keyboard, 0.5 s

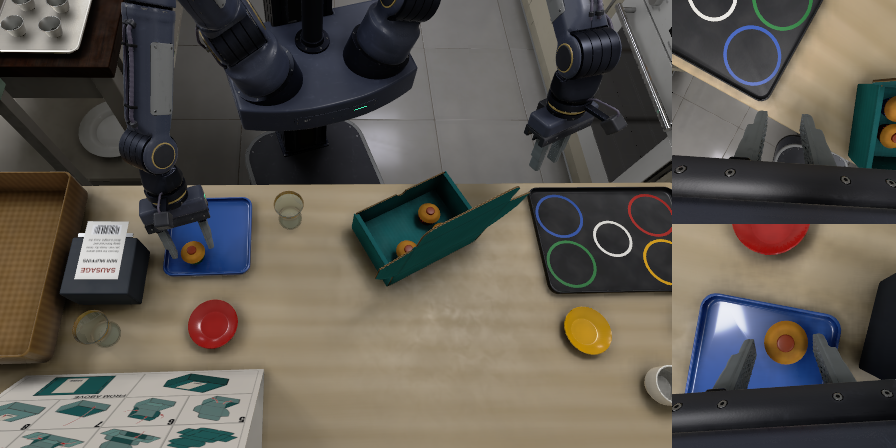R -242 830 320, 13 91 -38, -95 0 -32, 59. L 435 722 470, 12 97 -23, -89 0 -45, 34. Base. Camera 875, 4 91 41, 100 -5 0

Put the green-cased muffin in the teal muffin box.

R> d2 f11 s5 x3
